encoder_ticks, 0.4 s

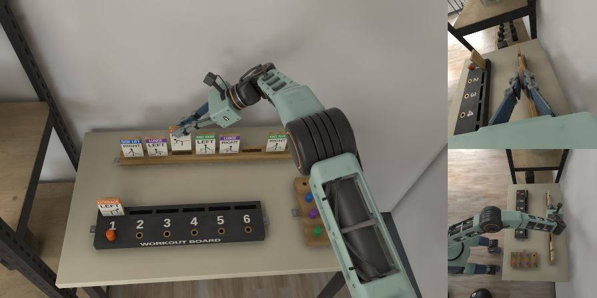R joints -16 65 -15 59 -107 -69 -116, 677 320 962, 1 79 -61, 100 -1 1, 9. Torso joints 396. Base. Camera 8 281 1757, 60 -8 -80, -8 -100 3
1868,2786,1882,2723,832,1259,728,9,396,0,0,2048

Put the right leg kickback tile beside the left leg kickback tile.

1824,2651,1888,2930,846,1303,667,0,396,0,0,2048
